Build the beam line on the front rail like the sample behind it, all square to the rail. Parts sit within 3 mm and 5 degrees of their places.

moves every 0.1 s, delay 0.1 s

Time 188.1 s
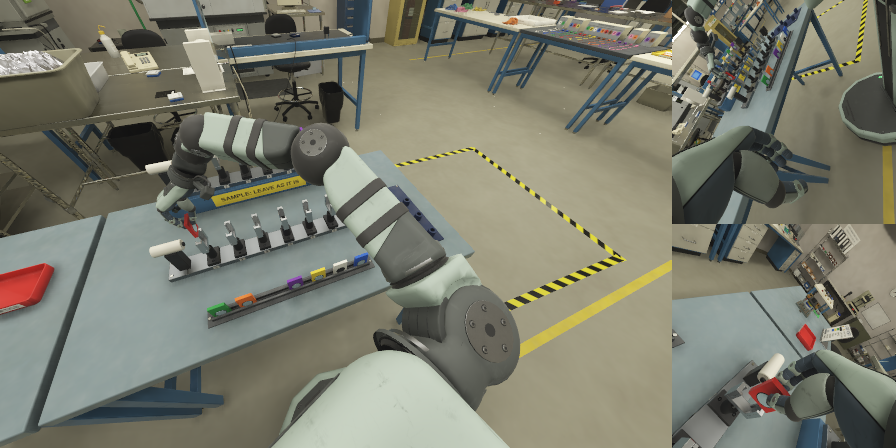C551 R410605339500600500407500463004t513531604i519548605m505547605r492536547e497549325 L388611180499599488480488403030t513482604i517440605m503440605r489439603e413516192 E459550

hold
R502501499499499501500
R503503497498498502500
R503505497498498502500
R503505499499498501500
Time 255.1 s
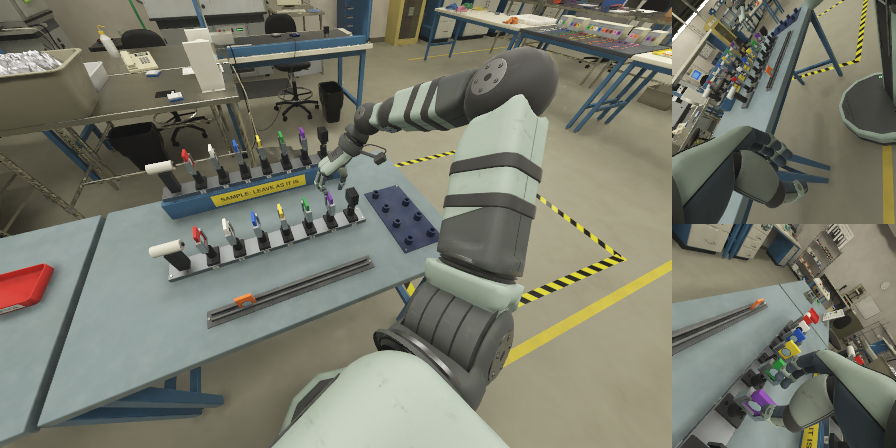C551 R501602368500600501405501468038t512515605i520565605m506565605r492533555e557525321 L387611179499599487480487403030t513482604i517440605m503440605r489439603e413516192 E459550

R525484471499500500500t500488500i500511500m500511500
R522488474t500488500i500511500m500511500e506482476
R524489474t500489500i500510500m500510500e483474474
R528488468e468470471
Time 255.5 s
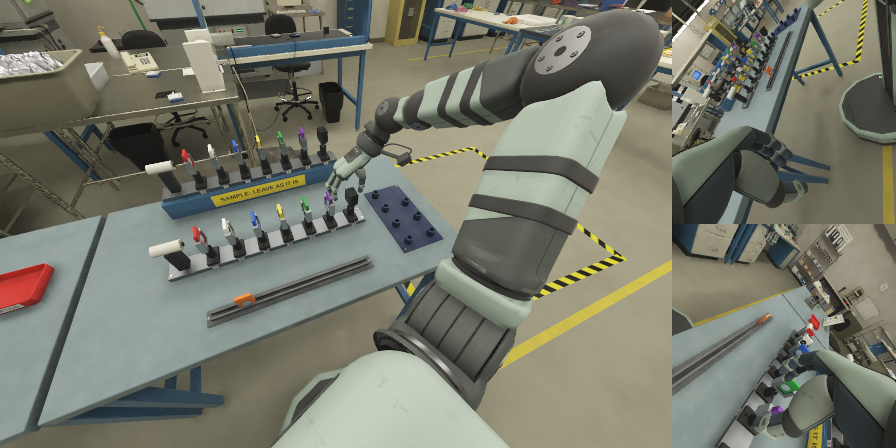C551 R511596357500600501405500468065t512501605i520578606m505578606r492533555e559515310 L387610180499599487480488403030t513482604i517440605m503440605r489439603e412516192 E459550

R527489467500500500500e470476475
R521495474e481487483
R514500485e489494493
R507502494e492498500
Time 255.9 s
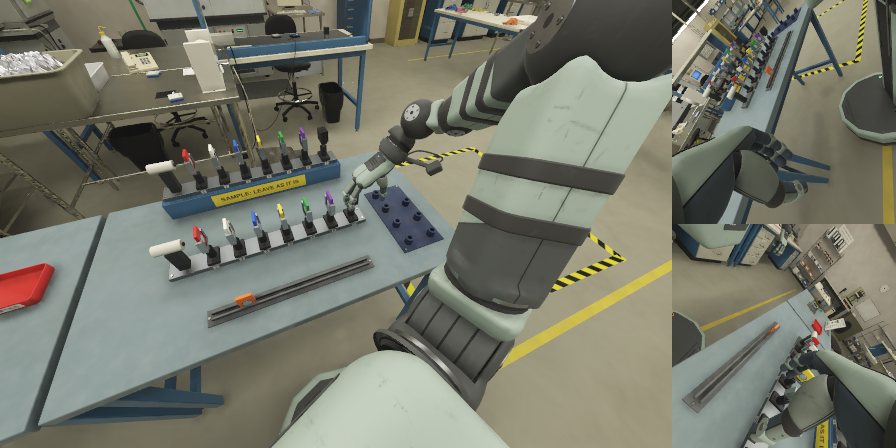C550 R520594346500600501405501468072t512497605i520581605m505581606r492533555e550508302 L387611180499599488480488403030t513482604i517440605m503440605r489439603e413516193 E459550

Re493500503
R501501500
Re495501502
hold
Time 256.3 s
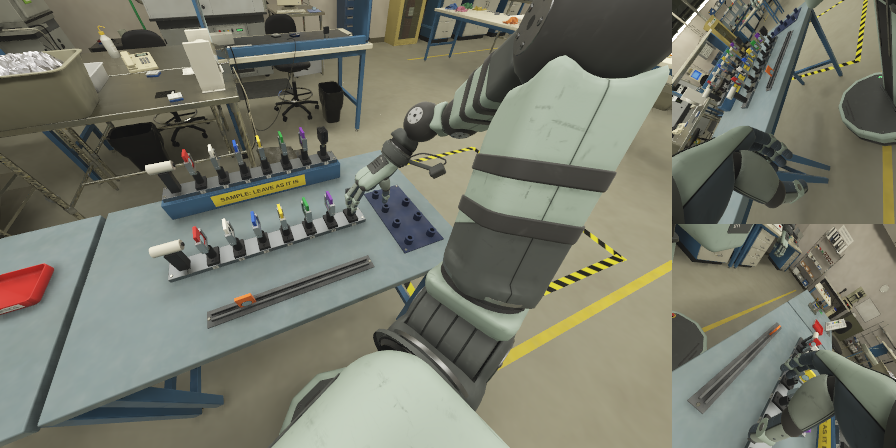C551 R521594345500600501405501468072t512497605i520581605m505581606r492533555e547508302 L387611180499599487480487403030t513482604i517440605m503440605r489439603e413516192 E459550

hold
hold
hold
hold
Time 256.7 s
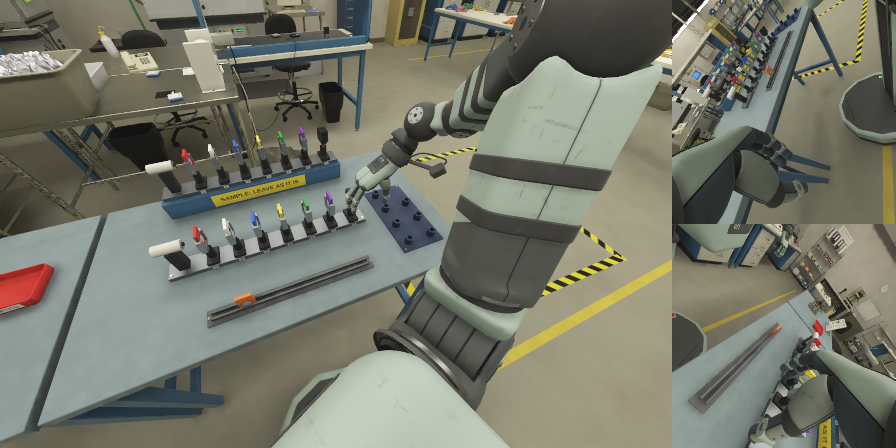C551 R521594345500600501405501468072t512497605i520581605m505581606r492533555e547508303 L387611180499599488480488403030t513482604i517440605m503440605r489439603e413516193 E459550

hold
hold
hold
hold
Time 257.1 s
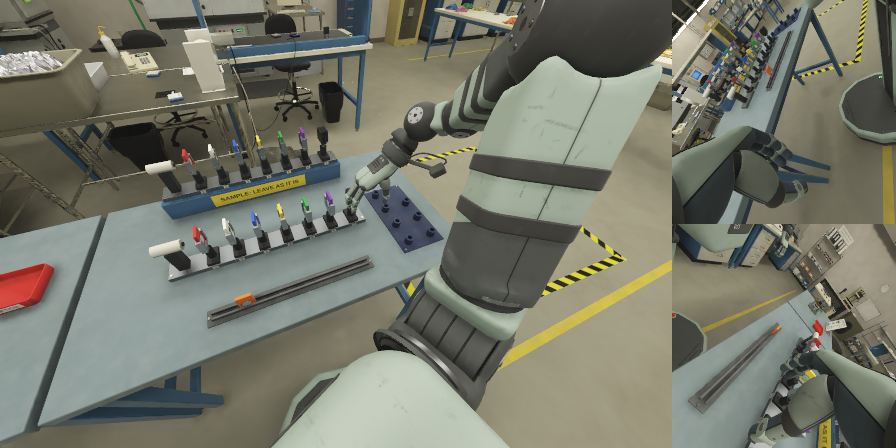C551 R521594345500600501405501468072t512497605i520581605m505581606r492533555e547508303 L387611180499599488480488403030t513482604i517440605m503440605r489439603e413516193 E459550

done
